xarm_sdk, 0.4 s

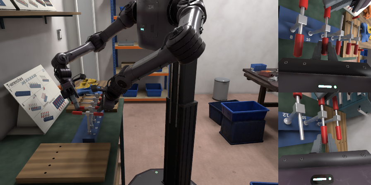R 494 -69 141, -7 77 -63, 35 61 71, 15. L 402 -12 140, 20 -68 -71, -41 -71 57, 14. Base. Camera 742 917 568, -49 -80 -34, -85 52 -1
right.set_servo_cartesian([494.1, -68.6, 140.9, 131.7, -18.2, 169.3])
right.set_gripper_position(116)
left.set_servo_cartesian([401.7, -12.2, 140.2, 141.0, -24.9, -11.3])
left.set_gripper_position(112)
base.move(0.0, 0.0, 0.0)

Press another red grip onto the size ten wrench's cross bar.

right.set_servo_cartesian([496.4, -69.2, 140.6, 131.4, -18.7, 169.4])
right.set_gripper_position(0)
left.set_servo_cartesian([400.2, -9.8, 141.1, 140.4, -25.6, -10.6])
left.set_gripper_position(0)
base.move(0.0, 0.1, 0.0)
